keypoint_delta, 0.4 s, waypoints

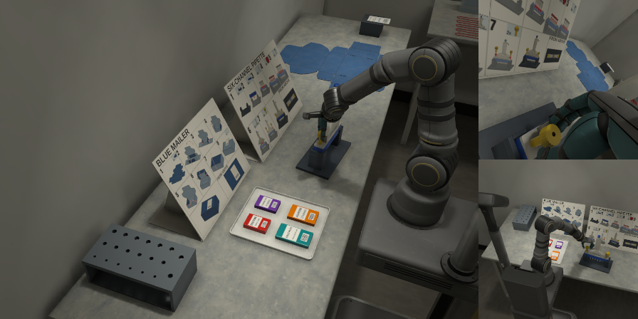R 282 839 1176, 1 100 1, 13 -1 99, 30, tips 12 18 105, 20 61 106, 6 60 105. Base. Camera 991, 1 63 78, 100 -2 0

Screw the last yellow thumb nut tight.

R499500499503500505498500497t500504500i500496500m500498500 B500500500
